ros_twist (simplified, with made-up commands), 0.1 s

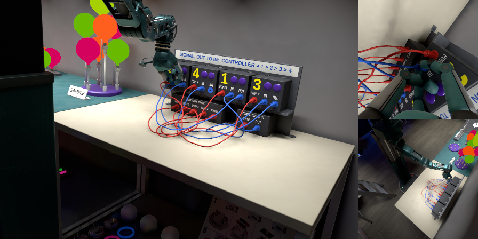R 673 160 131, 57 -2 -82, 82 -2 57, 21, tips 0 30 107, 11 6 150, -12 7 150. Base. Camera -373 -567 367, 80 52 -29, 56 -82 8

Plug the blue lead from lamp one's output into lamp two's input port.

twist: {linear: {x: 0.000, y: 0.000, z: 0.000}, angular: {x: 0.00, y: 0.00, z: 0.00}}
gripper: {position: 0.015}
thumb: {thumb_x: 0.000, thumb_y: 0.000, thumb_z: 0.000}
index: {index_x: 0.084, index_y: 0.049, index_z: 0.059}
middle: {middle_x: -0.085, middle_y: 0.050, middle_z: 0.059}
cmd_vel: {linear: {x: 0.000, y: 0.000}, angular: {z: 0.00}}
